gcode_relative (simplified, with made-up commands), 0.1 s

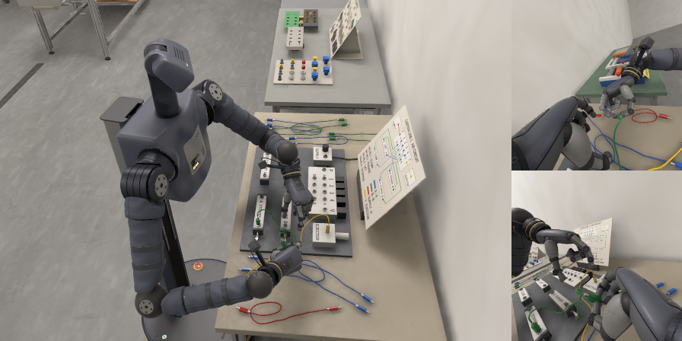R 442 -113 158, -32 76 -56, 85 50 18, 1, tips 17 35 105, 19 57 108, 6 45 63, -10 43 56, -22 42 51. L 448 -46 207, -6 -37 -93, -73 65 -21, 46, tips 15 -5 122, 15 -88 123, 7 -43 74, -10 -41 66, -21 -39 60. Base. Camera 649 -961 1250, -24 71 -66, 96 29 -4

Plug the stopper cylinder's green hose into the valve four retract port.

T1 G91 G1 X6.2 Y1.4 Z5.9 A1.9 B2.6 C-4.8 S0.0
T2 G91 G1 X10.4 Y-10.5 Z10.6 A-2.1 B0.5 C2.0 S30.0
T2 M100 (thumb) 0.1 -5.5 -8.4
